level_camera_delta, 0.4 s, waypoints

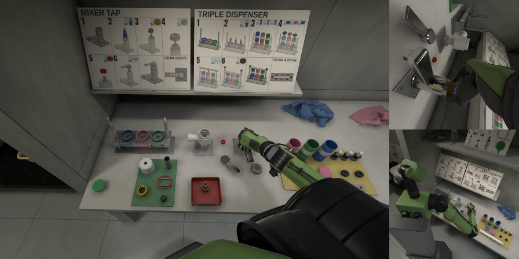R 239 671 481, 23 47 85, -96 0 26, 18, tips 15 24 124, 15 70 125, 7 44 71, -10 40 63. Base. Head -25 53. Camera 787, 0 80 60, 100 0 0

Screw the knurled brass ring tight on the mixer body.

R500499502475542512485t502521494i503478493m500500495r500500496 B500500500
